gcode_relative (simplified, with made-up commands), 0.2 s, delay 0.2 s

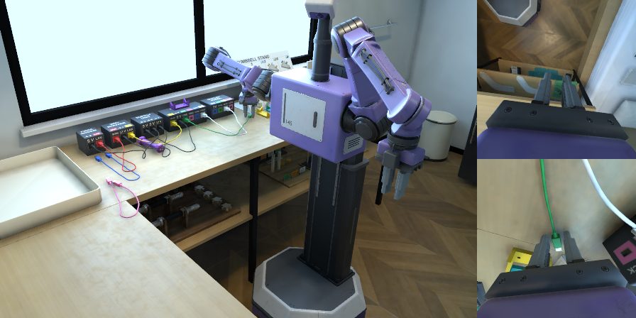R -196 -653 18, -17 -12 -98, 60 -80 0, 30. L 330 486 276, 0 0 -100, 0 100 0, 24. Base. Camera 1181 923 801, -57 -69 -45, -77 64 0

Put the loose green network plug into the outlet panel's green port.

T1 G91 G1 X0.0 Y0.0 Z7.8 A0.0 B0.0 C0.0 S0.0
